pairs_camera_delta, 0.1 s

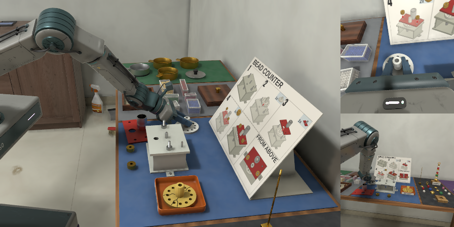R 65 29 1192, 81 43 39, 15 48 -86, 23. Camera 636, 2 -87 -49

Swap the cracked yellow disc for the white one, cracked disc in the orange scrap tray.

position x=+0 y=-7 z=-4 rotation rx=-0.1 ry=+0.0 rz=+0.0 grip=-10
